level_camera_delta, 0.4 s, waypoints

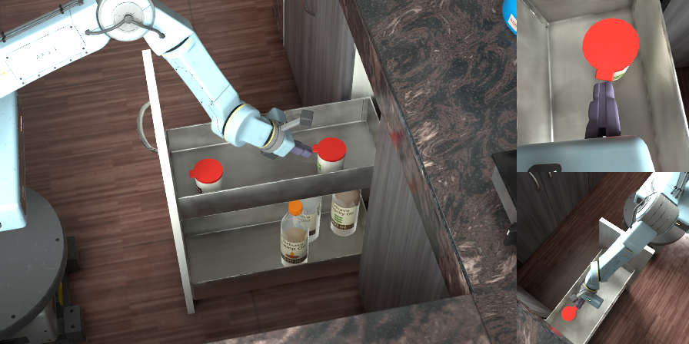R 69 1430 1141, 74 66 13, 22 -5 -97, 0. Camera 1869, -2 80 60, 100 2 0

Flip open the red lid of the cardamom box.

R507498502500500500500
